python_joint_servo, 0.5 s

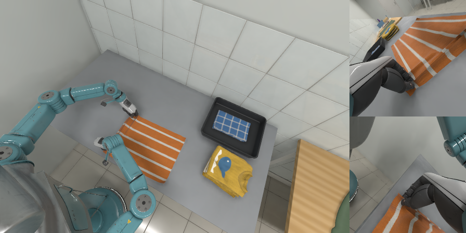R joints 93 -5 -89 84 95 -58 -30, 387 181 802, 0 0 -100, -40 92 0, 0, tips 14 39 125, 19 52 126, 4 49 126. L joints 84 50 -68 76 101 -67 -48, 610 273 802, -1 2 -100, -40 91 2, 0, tips 14 -38 125, 20 -51 126, 4 -50 125. Torso joints 167. Base. Camera 465 -226 1692, 35 33 -88, 77 -63 7
right.servo_j([1.617, -0.084, -1.545, 1.461, 1.650, -1.013, -0.527])
right.gripper.move(0.000)
right.move_thumb(0.014, 0.039, 0.125)
right.move_index(0.019, 0.052, 0.126)
right.move_middle(0.004, 0.049, 0.126)
left.servo_j([1.471, 0.876, -1.187, 1.333, 1.771, -1.165, -0.832])
left.gripper.move(0.000)
left.move_thumb(0.014, -0.038, 0.125)
left.move_index(0.020, -0.051, 0.126)
left.move_middle(0.004, -0.050, 0.125)
torso.move(0.167)
base.move(0.000, 0.000, 0.000)

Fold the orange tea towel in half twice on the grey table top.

right.servo_j([1.640, -0.039, -1.491, 1.503, 1.692, -1.046, -0.533])
right.move_thumb(0.017, 0.061, 0.116)
right.move_index(0.019, 0.039, 0.120)
right.move_middle(0.005, 0.042, 0.122)
left.servo_j([1.526, 0.852, -1.176, 1.329, 1.762, -1.221, -0.784])
left.move_thumb(0.017, -0.059, 0.117)
left.move_index(0.019, -0.037, 0.120)
left.move_middle(0.004, -0.045, 0.122)
